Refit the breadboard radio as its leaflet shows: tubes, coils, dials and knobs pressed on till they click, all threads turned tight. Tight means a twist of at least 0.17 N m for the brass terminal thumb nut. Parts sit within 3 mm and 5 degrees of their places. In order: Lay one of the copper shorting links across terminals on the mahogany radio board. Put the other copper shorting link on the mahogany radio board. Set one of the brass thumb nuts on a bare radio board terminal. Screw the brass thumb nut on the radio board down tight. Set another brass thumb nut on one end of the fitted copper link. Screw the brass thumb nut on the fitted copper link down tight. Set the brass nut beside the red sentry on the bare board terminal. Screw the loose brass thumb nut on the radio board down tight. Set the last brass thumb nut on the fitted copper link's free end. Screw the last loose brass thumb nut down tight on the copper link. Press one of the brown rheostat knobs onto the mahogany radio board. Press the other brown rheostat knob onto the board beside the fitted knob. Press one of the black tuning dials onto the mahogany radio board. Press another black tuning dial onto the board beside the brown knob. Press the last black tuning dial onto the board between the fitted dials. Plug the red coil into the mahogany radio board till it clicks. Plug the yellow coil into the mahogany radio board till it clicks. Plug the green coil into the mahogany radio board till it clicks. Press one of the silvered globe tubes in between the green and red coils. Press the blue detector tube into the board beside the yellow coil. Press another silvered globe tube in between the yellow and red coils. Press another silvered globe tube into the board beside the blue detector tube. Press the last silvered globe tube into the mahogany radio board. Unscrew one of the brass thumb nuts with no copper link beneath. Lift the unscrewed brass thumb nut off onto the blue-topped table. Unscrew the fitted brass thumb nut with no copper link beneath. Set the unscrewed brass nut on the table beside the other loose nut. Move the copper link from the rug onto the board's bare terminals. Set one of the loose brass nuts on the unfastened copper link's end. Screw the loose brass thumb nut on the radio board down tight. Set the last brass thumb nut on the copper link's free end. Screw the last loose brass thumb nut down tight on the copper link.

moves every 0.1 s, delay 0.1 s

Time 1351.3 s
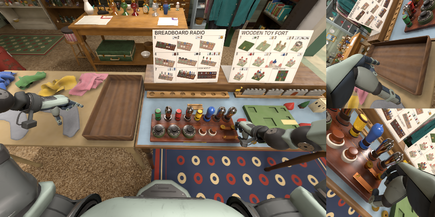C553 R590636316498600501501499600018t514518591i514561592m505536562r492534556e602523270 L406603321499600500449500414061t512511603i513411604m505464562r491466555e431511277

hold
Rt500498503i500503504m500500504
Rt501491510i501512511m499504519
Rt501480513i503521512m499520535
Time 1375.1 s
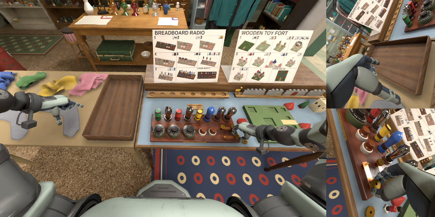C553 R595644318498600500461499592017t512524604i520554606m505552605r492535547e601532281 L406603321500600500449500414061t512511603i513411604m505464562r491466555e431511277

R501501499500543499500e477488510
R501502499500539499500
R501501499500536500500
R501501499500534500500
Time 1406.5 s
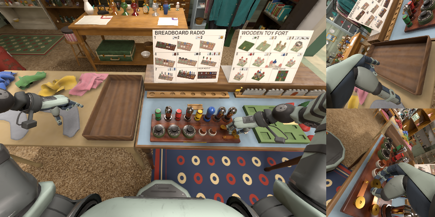C553 R584633317499600501402498519018t512524604i521555606m506554605r491536547e590531289 L406603321500600500449500414061t512511603i513411604m505464562r491466555e431511277

R494515500500491500500
R498511500500496500500
hold
hold
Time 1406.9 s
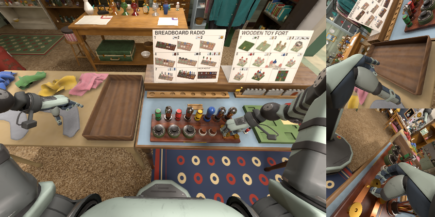C553 R580639318499600501400498503018t514524605i520555605m506554605r491537547e588536294 L406603321500600500449500414061t512511603i513411604m505464562r491466555e431511277

hold
R502504499
R502509499t500515495m499495498
R502510499
R501509499
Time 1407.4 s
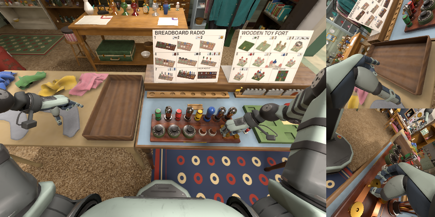C553 R581640318499600501400499503018t513524605i520555605m505554605r491537547e588537294 L406603321500600500449500414061t512511603i513411604m505464562r491466555e431511277

R501507499
R501507499
hold
hold
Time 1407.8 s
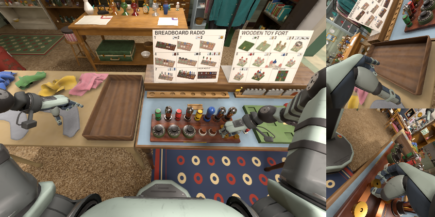C553 R581643318499600501400499503017t513525604i520555605m505554605r491537547e589539295 L406603321500600500449500414061t512511603i513411604m505464562r491466555e431511277

hold
R501500500500521500500t501516495i498490497m500494498
R501500500500542500500t501517494
R501500499501551500500
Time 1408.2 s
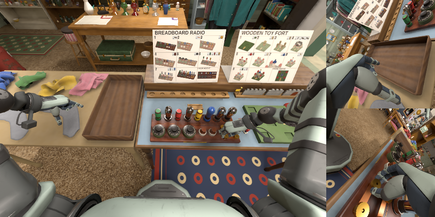C553 R581643317499600501403499523017t512525604i520555605m505554605r491537547e591537292 L406603321500600500449500414061t512511603i513411604m505464562r491466555e431511277

R501500499501553500500
R501500500500552500500
R501500500500552500500
R501500500500552500500
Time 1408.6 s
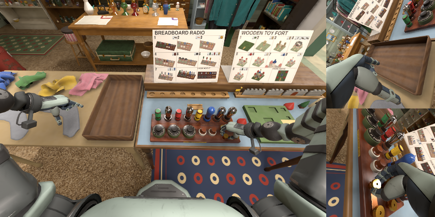C553 R581643317499600501438499578018t511524604i519555605m505554605r491537547e593532288 L406603321500600500449500414061t512511603i513411604m505464562r491466555e431511277

R502500499501550500500
R502500499501543500500e469489510
R502501499500535500500e470490508
R502500499500530500500e459491511
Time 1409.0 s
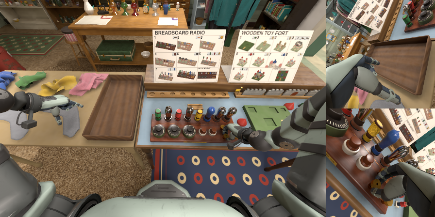C553 R581643317499600501503499600017t511524604i519555605m505554605r491537547e586528290 L406603321500600500449500414061t512511603i513411604m505464562r491466555e431511277

R502500499500529500500t504517495i499490497m500493497
R502500499500529500500
R501500499500529500500
R502500498500530500500e444506507
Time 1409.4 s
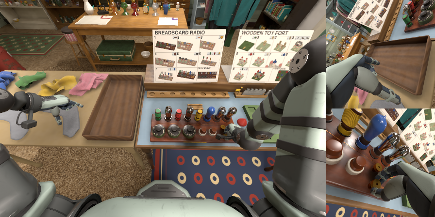C553 R581643317498600500544500590017t512524604i520555605m505554605r491537547e565527296 L406603321499600500449500414061t512511603i513411604m505464562r491466555e431511277

R502501498500537500500e464504502
R502501499500545500500
R501500499500550499500
R501500499500552499500
